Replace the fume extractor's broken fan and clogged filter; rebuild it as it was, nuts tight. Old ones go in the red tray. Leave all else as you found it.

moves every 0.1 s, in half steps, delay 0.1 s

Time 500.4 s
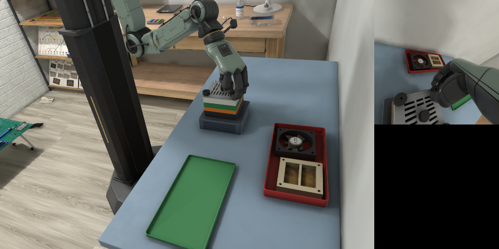C536 R524616446501600500535500406016t520539648i531573649m509575649r487550570e444592519

R502500499501576502500r499501498
R500500500501572502500t501510497i499496499m500495498r500501500
R500500500501560502500t500501500i500499500m501500500r500500501
R500500500501530502500t500499500i501500500m501500500
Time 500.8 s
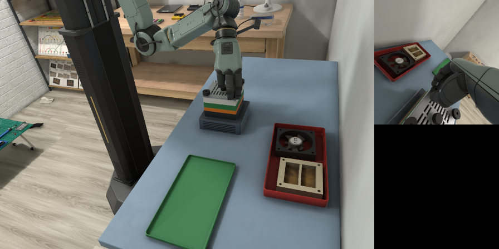C536 R525616446501600500481500402017t520538648i530574650m508575649r486551568e454590516

R500500500500488500500i500501500m500501500
R498500501500454500500
R498500501500434500500t500500499i500501500m500501500
R498500501500426500500t500497499i500504499m500504500
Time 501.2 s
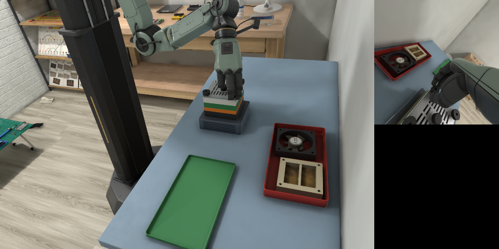C536 R525616446500600500495500400020t520536648i531576650m509576649r487551569e454590516

R497500499500426500500t500496500
R499500498499428498500t500497500m500502500
R500498500501430497500r500498505
R500498500501432497500t500499501i500501501r500498507
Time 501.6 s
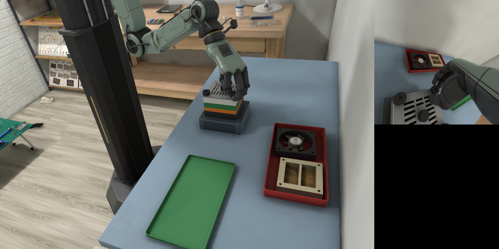C536 R524616446499600500548501412027t520533648i531579649m509580649r487550569e445592519

R501498497499432498500r500499507
R499498498499432498500r500500505
R501498497501432497500m499501500r500500504
R502500499502430499500
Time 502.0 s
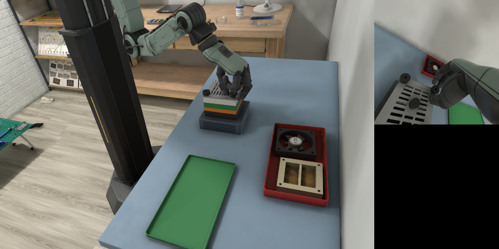C536 R524616445500600500585500448029t519532649i531580650m509580649r487549578e443592517

R500500500502428499500t500503500i500498500m500498500
R499498498502424499500t500506500i500495500m500496500
R501498497502422499500m500496500
R501498497502428499500t500504500i500495500m500496500
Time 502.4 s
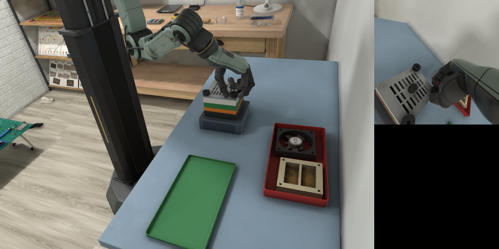C536 R524616445500600500600500501022t520536649i531577650m508577649r487549579e447590508

R501498497502442499500t500502499i500499500m500499500
R502498499500486500500t501512496i499495498m500496498r500500498
R501500502500532500500t502522492i498491496m499492496r500500496
R499498503500562500500t501525491i498489496m499490496
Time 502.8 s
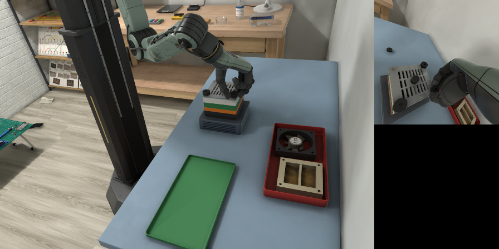C536 R524616445500600500597500526016t520539648i531574649m508574649r487549578e452587499

R501498502500576500500t503526490i498488496r500500497
R503498501500578500500t504527490i498487496m500489496r500500497
R503498501499576498500i498486496r500500497
R503498501499572498500t504526491i498487496r500501497
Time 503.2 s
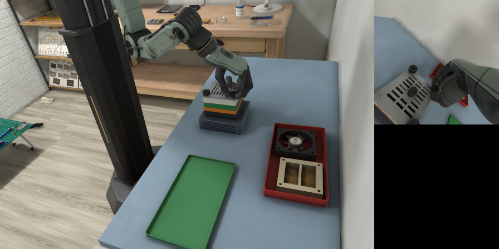C536 R524616445500600501596501471014t519540648i531573649m507573648r487549574e446591510

R503498501498570501500t504524491i498489496m500491496r500501497
R503498501498570501500t503520493i498491497m500493497r500501497
R503498501497568499500t503518494i498492497m500494497r500501497
R503498501497568499500t503515496i498493498m500495498
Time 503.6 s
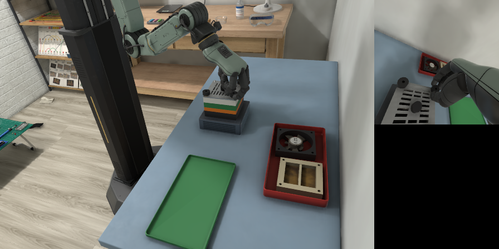C536 R524616446500600501568501427014t519540648i531573649m508574649r487550570e443592518

R502498499500570500500t503514496r500501498
R502498499500570500500r500501499
R502498499498572501500
R502498499498576501500m500495498
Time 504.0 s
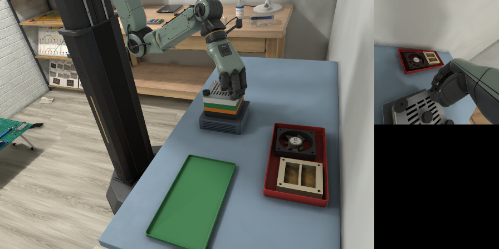C536 R524616446501600500522500402015t519540648i531574650m508574649r487551568e446592519

R502498499501572502500t501508498i499496499m500497499
R502498499501562502500t500501500i500499500m500499500
R502498499498534501500t500499500i500501500m500501500
R500498500498490501500
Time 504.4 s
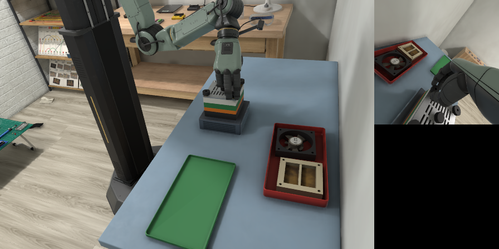C536 R525616446501600500474500403017t519538649i531575650m508575649r487551568e457590515

R500500500501454502500t501500500i500501500m500501500
R499500498500432500500t500499500i500501500m500501500
R499500498500424500500t500496500i500504500m500505500
R498500501500426500500
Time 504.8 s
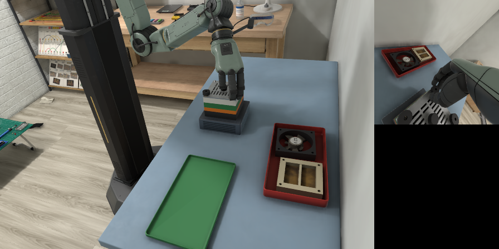C536 R524616446500600500511500401021t520536649i531576650m508576649r487551568e451591517

R498500501501430497500t500497499i500502500m500502500
R498500501501432497500i500501500r500499503
R497500499499432498500t500499500r500497507
R499498498499432498500m500500501r500497508
